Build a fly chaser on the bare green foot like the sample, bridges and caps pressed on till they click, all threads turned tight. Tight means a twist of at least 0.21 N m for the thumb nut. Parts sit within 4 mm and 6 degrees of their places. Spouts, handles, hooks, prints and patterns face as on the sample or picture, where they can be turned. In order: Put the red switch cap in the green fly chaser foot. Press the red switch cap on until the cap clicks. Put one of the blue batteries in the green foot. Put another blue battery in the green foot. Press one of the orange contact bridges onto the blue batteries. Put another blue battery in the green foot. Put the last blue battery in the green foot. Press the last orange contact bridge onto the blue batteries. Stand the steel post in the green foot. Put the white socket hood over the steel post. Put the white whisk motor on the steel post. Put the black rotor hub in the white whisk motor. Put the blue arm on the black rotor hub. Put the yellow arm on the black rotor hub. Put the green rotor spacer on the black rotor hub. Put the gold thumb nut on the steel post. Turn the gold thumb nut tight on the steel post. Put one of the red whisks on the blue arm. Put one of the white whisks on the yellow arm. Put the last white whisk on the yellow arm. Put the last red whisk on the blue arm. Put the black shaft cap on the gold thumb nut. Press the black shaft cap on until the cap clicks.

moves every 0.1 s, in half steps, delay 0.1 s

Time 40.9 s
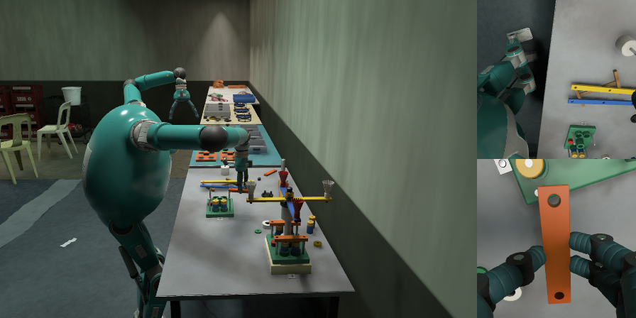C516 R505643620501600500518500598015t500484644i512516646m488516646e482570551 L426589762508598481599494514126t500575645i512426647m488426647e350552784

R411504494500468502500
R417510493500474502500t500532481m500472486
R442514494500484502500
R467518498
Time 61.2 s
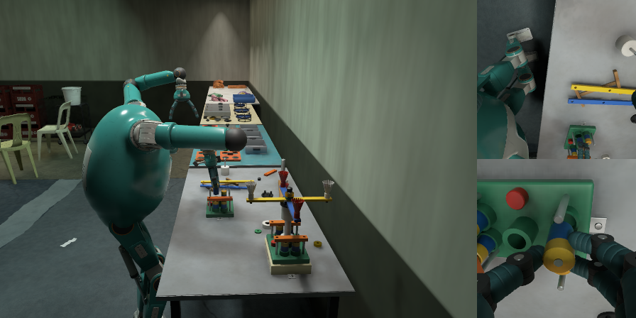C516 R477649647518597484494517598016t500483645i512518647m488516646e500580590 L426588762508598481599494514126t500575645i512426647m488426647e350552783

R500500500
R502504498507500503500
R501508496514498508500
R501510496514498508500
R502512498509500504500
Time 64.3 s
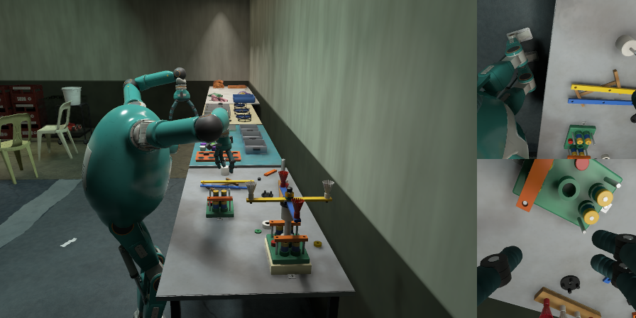C516 R491619628509599511441496581059t500461645i512538647m488538646e478560549 L426589762508598481599494514126t500575645i512426647m488426647e350552783

R498440447505466505500
R492438449505466505500
R491438451503464506500
R499438453503464506500
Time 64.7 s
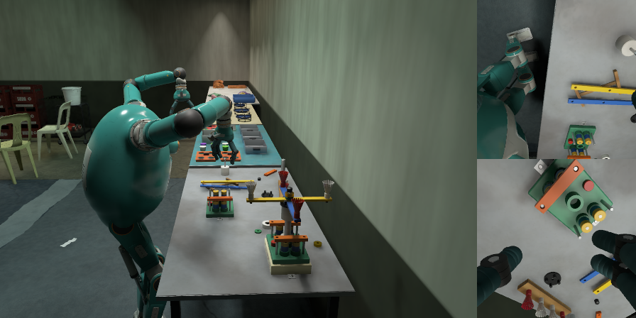C516 R490606617502599517423491563059t500461645i512538647m488538646e463554538 L426589762508598481599494514126t500575645i512426647m488426647e350552783

R508438454503466508500
R513438451503470506500
R517442450503472506500
R515462459501482504500
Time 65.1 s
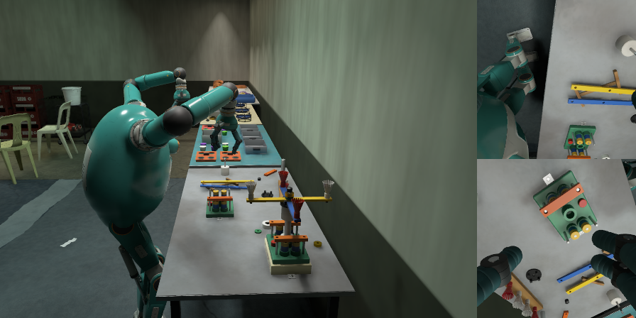C516 R491592606494598519410486542059t500461645i512538647m488538646e455552534 L426589762508598481599494514126t500575645i512426647m488426647e350552783

R511486472
R506498487
hold
hold
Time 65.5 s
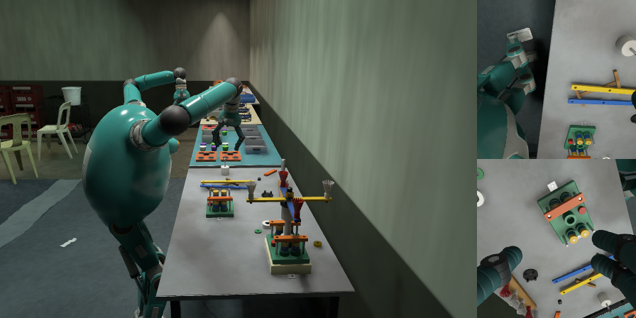C516 R493589601491598519409484537059t500461645i512538647m488538646e453551534 L426589762508598481599494514126t500575645i512426647m488426647e350552783

B500500499
B501499492
B504499480
B507499465
B509498452
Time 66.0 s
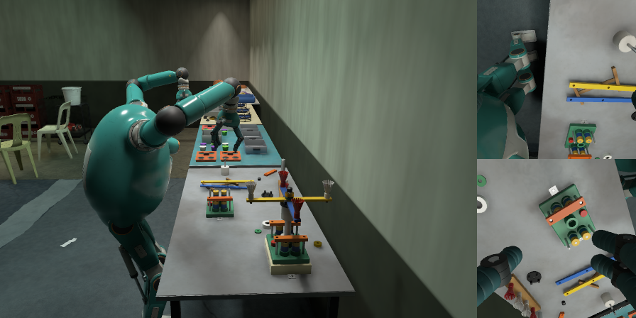C516 R492589597492598519410485541059t500461645i512538647m488538646e451551532 L431588761508598481599494510126t500575645i512426647m488426647e354552784

B511497441
B513496434
B514496429
B514496428
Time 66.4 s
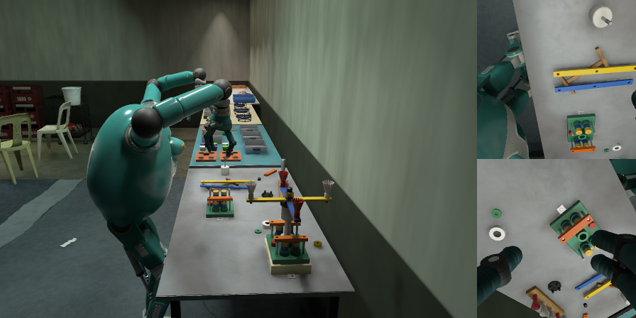C516 R485589579496598520419485557059t500461645i512538647m488538646e434551523 L456588751504598480599494492126t500575645i512426647m488426647e382552789

B513496430
B512497435
B511497443
B509497454
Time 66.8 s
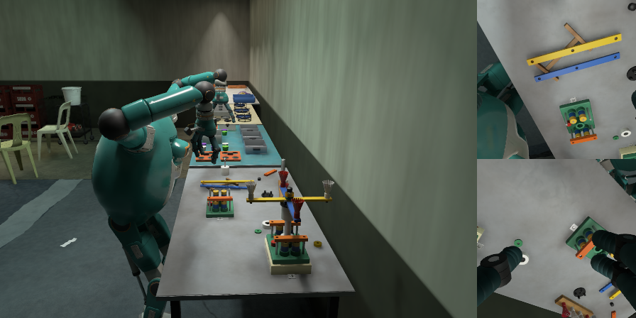C516 R473589559501598521434485574059t500461645i512538647m488538646e407551516 L483588733499598479595495469126t500575645i512426647m488426647e424552786

B506498467
B503499481
hold
hold
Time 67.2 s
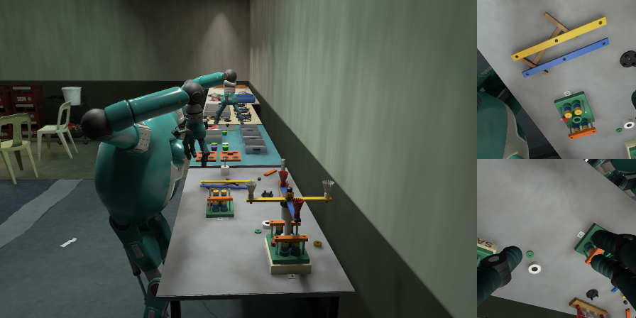C516 R468589553502598521439485578059t500461645i512538647m488538646e400551515 L490589727497598480593495463126t500575645i512426647m488426647e435552783

hold
hold
hold
hold
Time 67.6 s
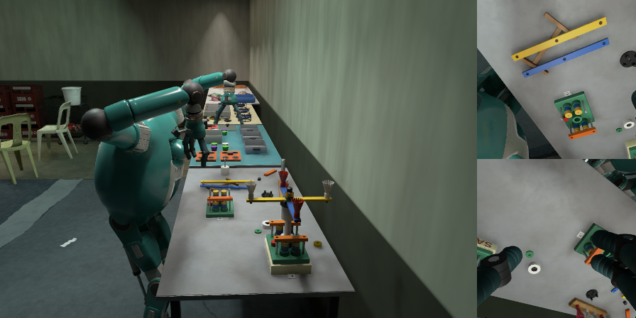C516 R468589554502598521439485578059t500461645i512538647m488538646e400551515 L490589727498598479593494463126t500575645i512426647m488426647e434552783

L502486502t500497500i500503500m500503500
L509476504t500489500i500511500m500511500
L534502516502502500500t500488500i500512500m500512500
L558538530504504499500t500489500i500511500m500511500
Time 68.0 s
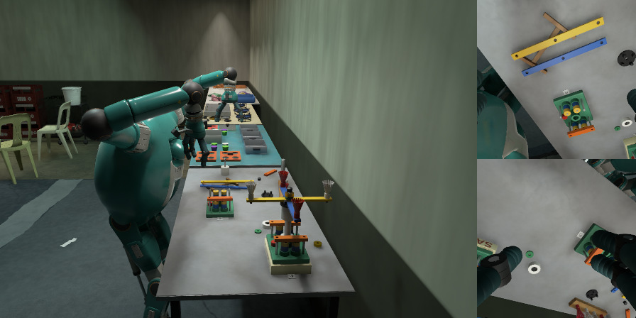C516 R468589554502598521439485578059t500461645i512538647m488538646e400551515 L491586728498598479593494463118t500568646i512433647m488433647e436551783

L568562536504506499500t500492500i500511500m500511500
L565570535506508499500t500494500i500511500m500511500
L561574533508510499500t500495500i500511500m500511500
L561576531508508499500t500494500i500511500m500511500
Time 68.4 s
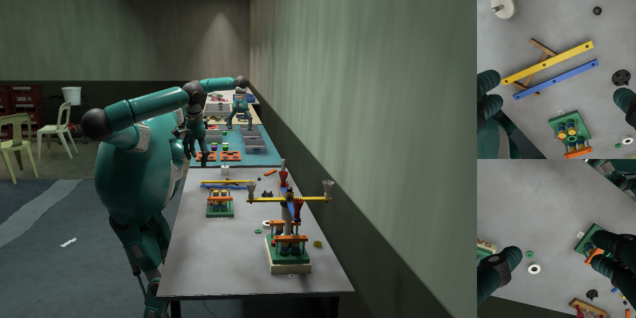C516 R468589554502598521439485578059t500461645i512538647m488538646e400551515 L506599735497599483591496458095t500558646i512446647m488446647e442552781

L561578531508508499500t500493500i500511500m500511500
L561578531508508497500t500492500i500511500m500511500
L561576531508508497500t500492500i500511500m500511500
L558576530508508497500t500491500i500512500m500512500e544518486
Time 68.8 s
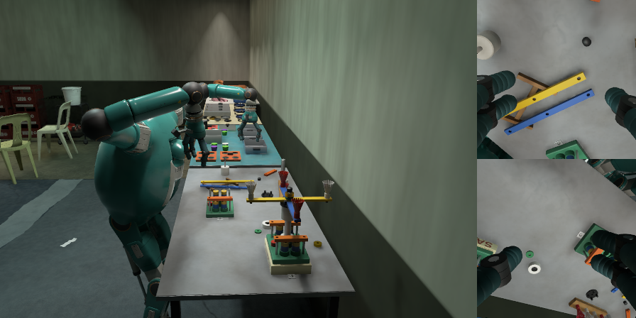C516 R468589554502598521439485578059t500461645i512538647m488538646e400551515 L519616742497599488588497452074t500550646i512459647m488459647e452556779

L558576530508510497500t500491500i500512500m500512500e545522481
L561576531508510497500t500491500i500505500m500505500e549526479
L561578531508508499500t500490500i500505500m500505500e550530474
L558578530506508497500t500489500
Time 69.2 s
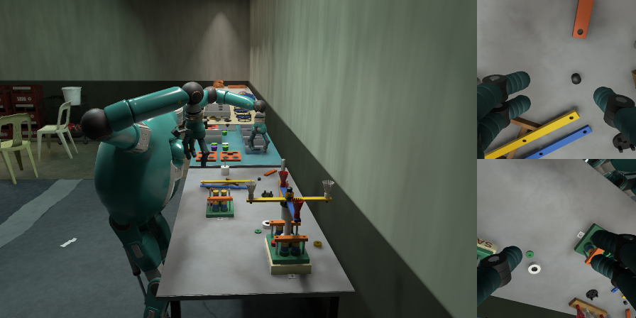C516 R468589554502598521439485578059t500461645i512538647m488538646e400551515 L533633749498600494584499446053t500540646i512470647m488470647e462561775

L558576530506508497500t500496499i500505499m500505499
L556582530508508497500t500485496i500514497m500514497
L554578527508508497500t500497499i500502499m500502499
L547576524506506497500t500486497i500507498m500507498
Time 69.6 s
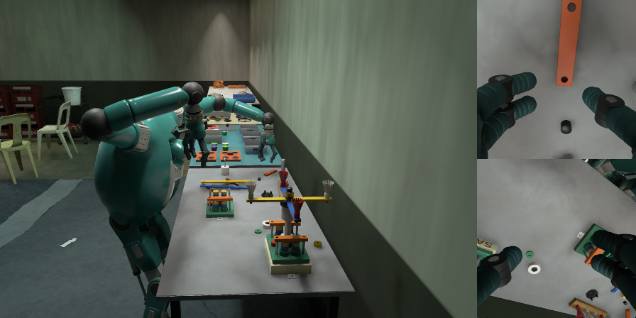C516 R468589554502598521439485578059t500461645i512538647m488538646e400551515 L547653756499600499580500440030t500526644i512479645m488479645e476574766

L532560517t500503501i500493501m500493501
L516540509t500503501
L507518503t500506502
hold
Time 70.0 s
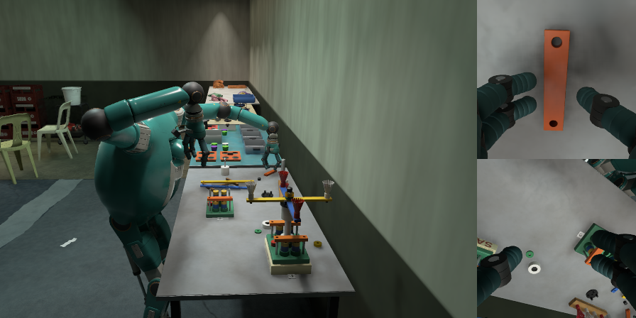C516 R468589554502598521439485578059t500461645i512538647m488538646e400551515 L552662759500600500580500440036t500527645i512474646m488474646e481580761

hold
L500500500
L500502500t500496500i500503500m500503500
L495510497t500495500i500504500m500504500
L493520495t500495500
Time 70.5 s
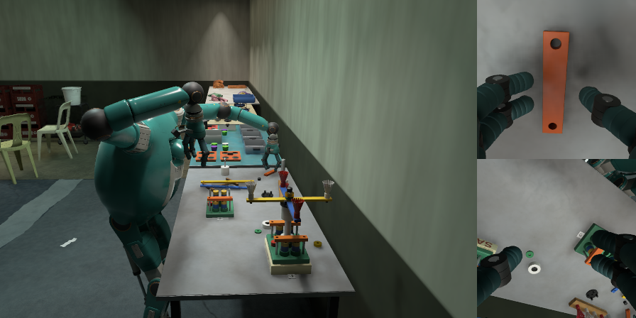C516 R468589554502598521439485578059t500461645i512538647m488538646e400551515 L552663759500600500580500440037t500527645i512473646m488473646e481581761

L493524497500498500500t500495500i500504500m500504500
L498522498t500495500i500504500m500504500
L500512498t500495500i500504500m500504500
Lt500495500i500504500m500504500
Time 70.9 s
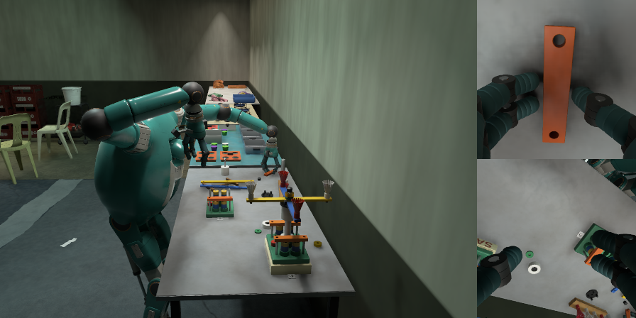C516 R468589554502598521439485578059t500461645i512538647m488538646e400551515 L551667758500600500580500440026t500521645i512478646m488478646e481583761

Lt500495500i500504500m500504500
Lt500495500i500504500m500504500
Lt500501500i500499500m500501500
Lt500487495i500509497m500509497
L500500500t500474486i500520492m500520492
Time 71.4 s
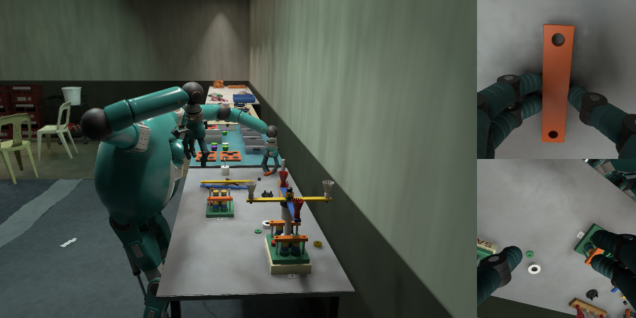C516 R468589554502598521439485578059t500461645i512538647m488538646e400551515 L551667758500600500580500440020t500518646i512481647m488481647e481583761

L497486496t500465478i500528487m500527487
L494468487t500467479m500527487
L479456461500506500500i500528487m500528487
L461454434500512500500t500468481
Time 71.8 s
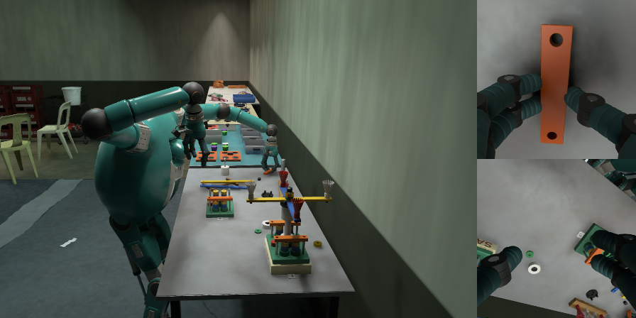C516 R468589554502598521439485578059t500461645i512538647m488538646e400551515 L550664757500600500580500440016t500514644i512482646m488482646e480580762

L450462418500516500500e477454520
L445472411500520500500
L444478409498522502500
L444478409498522500500
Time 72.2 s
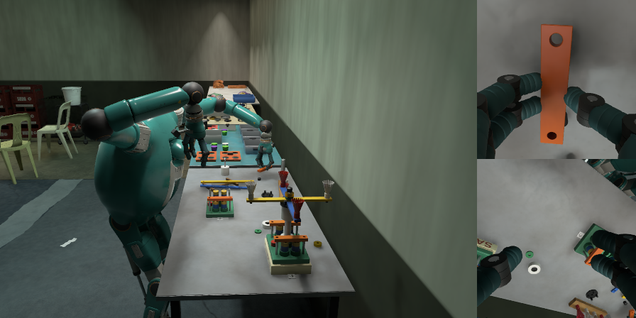C516 R468589554502598521439485578059t500461645i512538647m488538646e400551515 L540656740501600501573500431015t500514644i512482646m488482646e475571767

L444482407498524500500
L444484407498524502500
L444484409498524502500
L444484409498522500500e517488481
